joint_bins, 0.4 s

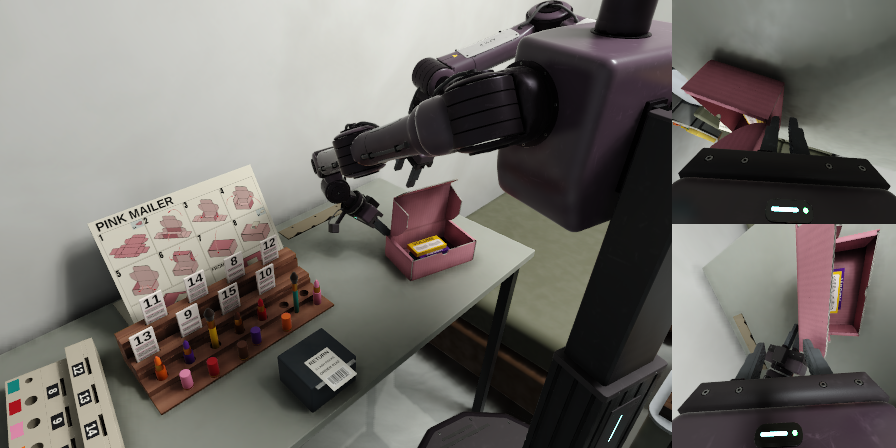R joints 96 2 -108 89 -71 -14 87, 494 61 1028, 34 0 -94, -94 0 -34, 54. L joints 59 15 -87 28 -69 33 14, 516 95 845, -22 -64 -73, 96 -1 -28, 13. Torso joints 861. Base. Camera -425 703 1606, 75 -36 -55, -44 -90 -1

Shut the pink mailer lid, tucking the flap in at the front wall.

128 126 128 128 127 128 130 124 128 129 127 129 128 128 127 17 129 128 128 128
